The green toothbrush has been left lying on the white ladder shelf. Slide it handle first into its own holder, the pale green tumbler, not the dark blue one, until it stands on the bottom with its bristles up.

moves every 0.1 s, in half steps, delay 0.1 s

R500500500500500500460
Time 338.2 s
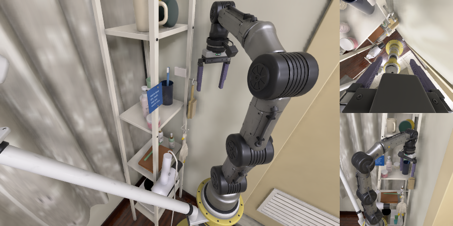C538 R534570382500600500598500520080e543525311

R496512500501504502460
R489530500502512504460
R484546503502518504464
R479556502502522506500
R474566500503524507500
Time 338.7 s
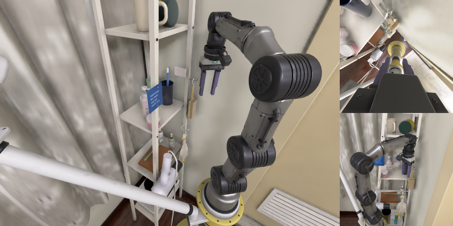C538 R531579382497600501600503508028e543525309

R470576502505528507500
R468582501506532508500
R468584501504532509500
R468584501505532511500
R468584501507534510500
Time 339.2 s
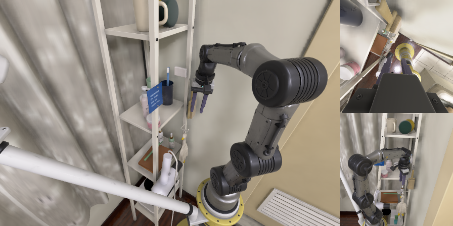C538 R522602382490599507597511479028e544526308

R468586503507534510500
R468586501505532511500
R468584501506532513500
R468582503506532513500
R467582505506532513500
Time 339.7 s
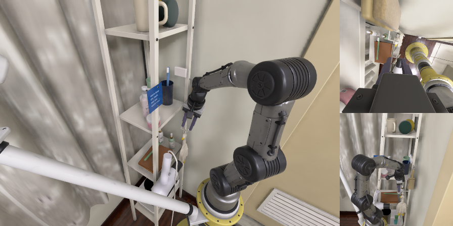C538 R513626383484597516584522450028e543527313

R466584508507532512500
R462584512508532514500
R456582519511530515500
R453576533515526513500
R450568550518520512500
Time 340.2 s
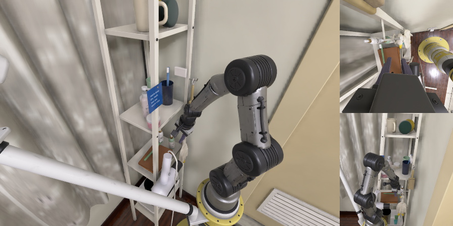C538 R502649388479593531562537431028e535532330

R447560558524510509500
R442550558527500508500
R438542553527492508500e464564529
R434538548525486507500e462556534
R440536537521482504500e466552532
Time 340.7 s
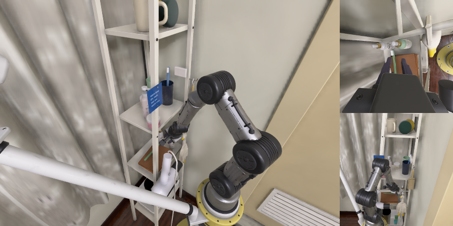C538 R486664402472582550559556442028e524548342

R455536526515480500500
R473534518510482498500
R489530514508486499500
R496520511504490498500
hold
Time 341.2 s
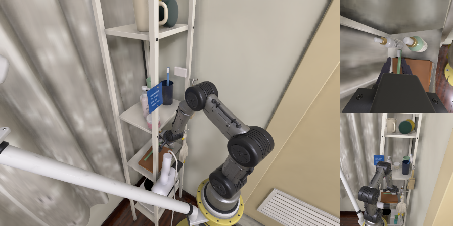C538 R480672407465577553567560456028e519557349

hold
R500502500
R501512508
R502522514
R500526515
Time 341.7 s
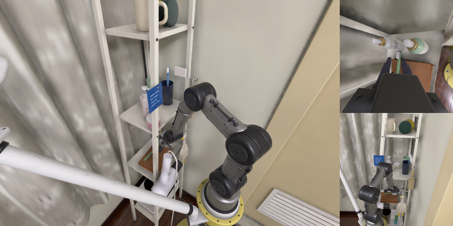C538 R480675409465578553567560456028e518560351

R498524516
R499520513
R498518512
R498514510
R498510505
